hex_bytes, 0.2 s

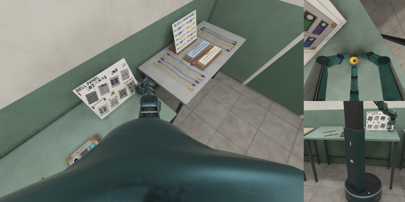R -83 836 493, 0 100 0, 91 0 -42, 38, tips 0 -28 152, 24 14 153, -24 14 152. Base. Head -7 62. Camera 1707, 0 88 47, 100 0 0

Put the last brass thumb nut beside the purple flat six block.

7FD7FD81B800800800BE1800800800800800800800800800800800800800800
